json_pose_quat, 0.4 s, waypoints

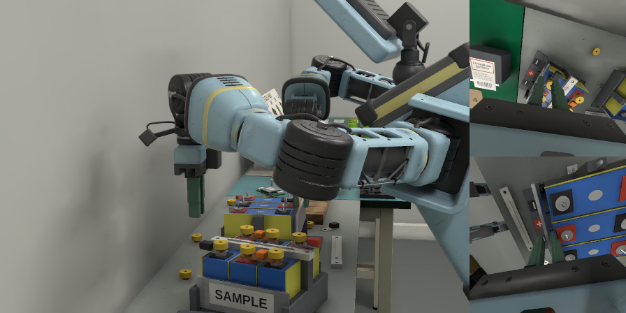R 379 -8 120, 0 -1 -100, 98 18 0, 13. L 456 404 203, 0 0 -100, 18 -98 0, 16. Base. Camera -34 1432 511, 37 -91 -18, -93 -37 -2
{"right": {"position": [0.379, -0.008, 0.120], "rotation": [0.001, 0.640, 0.768, -0.002], "gripper": 0.013}, "left": {"position": [0.456, 0.404, 0.203], "rotation": [0.001, 0.996, 0.092, 0.002], "gripper": 0.016}, "base": [0.000, 0.000, 0.000]}

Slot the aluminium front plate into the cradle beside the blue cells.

{"right": {"position": [0.381, -0.021, 0.123]}}
